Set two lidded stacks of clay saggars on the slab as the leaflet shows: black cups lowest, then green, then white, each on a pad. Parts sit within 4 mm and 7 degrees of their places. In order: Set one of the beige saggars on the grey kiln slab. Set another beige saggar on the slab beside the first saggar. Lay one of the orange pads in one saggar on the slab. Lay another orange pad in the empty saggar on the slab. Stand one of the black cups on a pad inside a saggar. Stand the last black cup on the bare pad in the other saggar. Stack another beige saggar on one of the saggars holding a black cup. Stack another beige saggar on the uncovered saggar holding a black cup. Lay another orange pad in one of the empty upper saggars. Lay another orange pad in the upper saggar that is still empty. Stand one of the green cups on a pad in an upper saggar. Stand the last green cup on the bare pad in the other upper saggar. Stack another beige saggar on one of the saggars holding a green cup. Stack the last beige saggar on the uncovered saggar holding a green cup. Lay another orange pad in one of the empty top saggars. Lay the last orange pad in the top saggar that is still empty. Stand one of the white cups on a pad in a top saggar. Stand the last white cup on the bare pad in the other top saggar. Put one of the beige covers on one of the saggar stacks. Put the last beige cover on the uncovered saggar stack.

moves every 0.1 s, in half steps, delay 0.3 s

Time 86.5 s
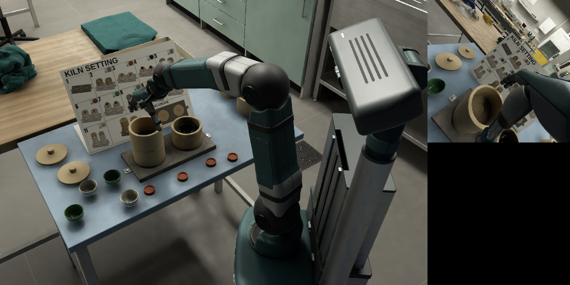C542 R444708512500600500431500572096t515481619i522612620m505613621e524625434

R581510569500522500500
R588516575501524498500
R590518575500524500500
R590516575500524500500
R590514573500524500500
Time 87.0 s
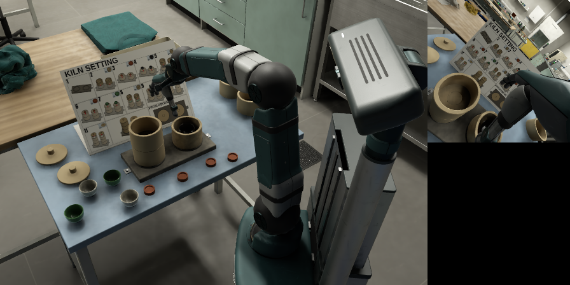C542 R461703526500600500444500583096t515481619i522612620m505613621e528625433

R590516573501522498500
R592516574501522498500
R592516574501522498500
R592514576502522501500
R590514573502520501500
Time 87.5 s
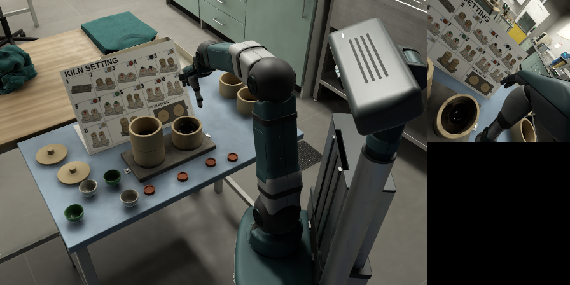C542 R483707544500600499463501593096t515481619i522612620m505613621e528626441

R590516573502520499500
R590516573501518498500
R590516573500518500500
R591516572500518500500
R589516571502518501500
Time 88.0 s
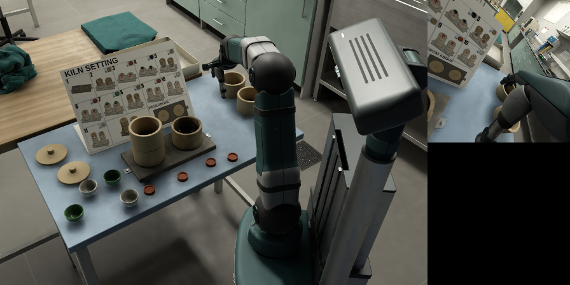C542 R505711563500600500481500598096t515481619i522612620m505613621e530630452

R582520565502514499500
R573528559502512499500
R557540544502510501500
R540550529500506500500
R523550516
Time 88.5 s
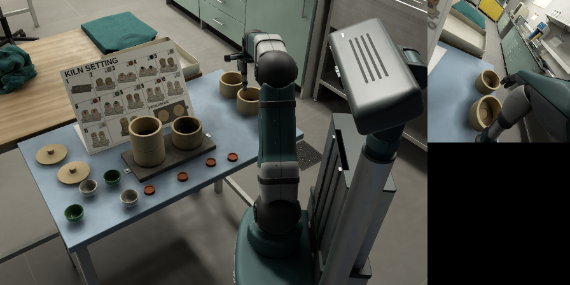C542 R525715580500600499495501600096t515481619i522613620m505613621e534637467

R511542507502502501500
R504530501
R500518500
R500508500
hold
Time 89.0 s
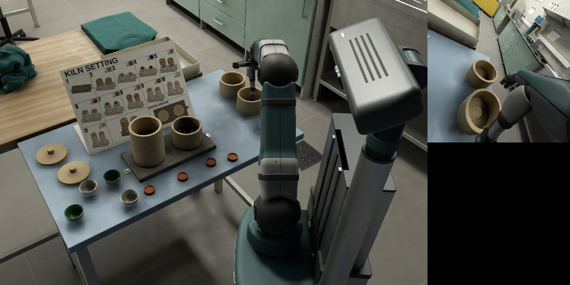C542 R533726587500600500500500600096t515481619i522613620m505613621e537643475

hold
R500500500
hold
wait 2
R500508500
R500518500
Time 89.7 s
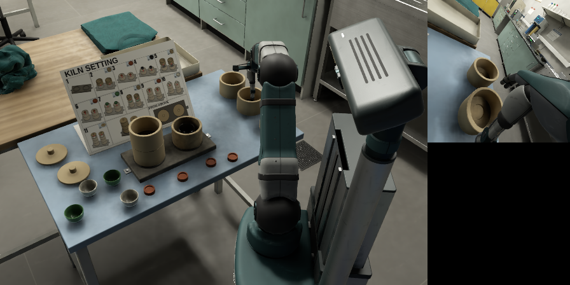C542 R534729587500600500501500600096t515481619i522613620m505613621e537644476

R499536502
R499546502500498500500
R498548499
R500538500
R500528500500500500500
R500518500t500504503i500496503m500495503
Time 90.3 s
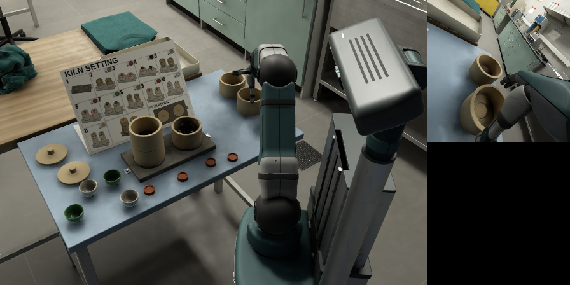C542 R534735588500600500500500600096t515481619i522613620m505613621e537646478

R500510500t500511505i500490505m500488504
Rt500511505i500489505
Rt500500499i500499500m500489501
R500504500t500503500i499497501m500498500
Rt501515504i499491503m500496501
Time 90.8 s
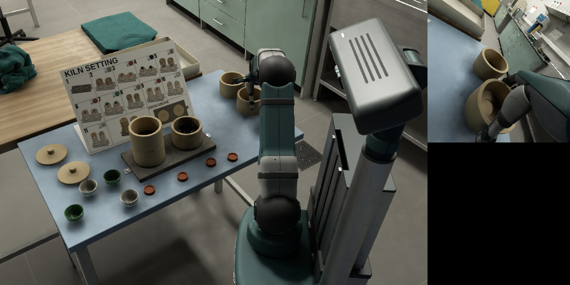C542 R533742587500600500500500600096t515482620i522610622m505609624e537648480

Rt500526506i499484505m500493501
Rt501532505i499479505m500489501
Rm500489501
Rt500529504i499479505m500488501
hold
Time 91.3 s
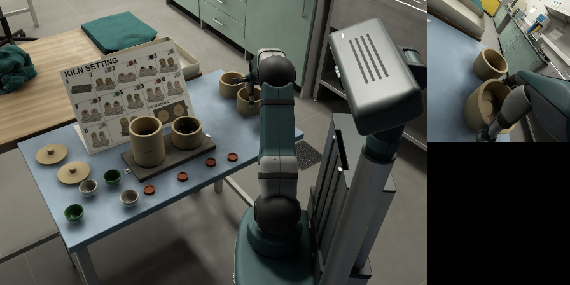C542 R534742587500600500500500600096t515486621i522608623m504602625e537648480

Rt500527504i499480505
R500502500
R500498500
R500488500
R499476498
R493456494t499527503i498477505m501486500
R487436488500498500500
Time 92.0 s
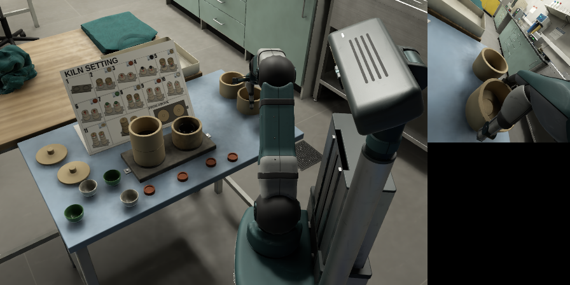C542 R534742588500600500500500600096t515488622i522609622m504604625e537648480

R468426471500494500500
R450428454500490500500
R433442439500488500500
R423454430500486500500
R418462427500484500500
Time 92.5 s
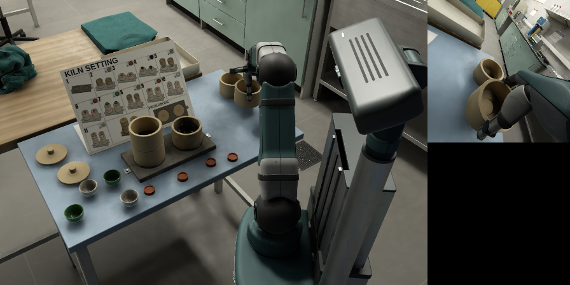C542 R530730585500600500498500600096t515489623i522608623m504604625e536643475

R417462424500482500500
R417462424500482500500
R416462426500482500500t498525503m501484501
R414462426499482502500
R414462426498480501500
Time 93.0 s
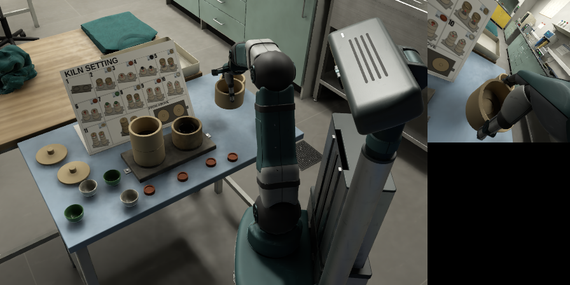C542 R510718565501600500483500599096t516489623i522608623m504604625e531632458

R416462426498480499500
R419464429500480500500
R425470433500482500500
R433480441500482500500
R444502452500486500500
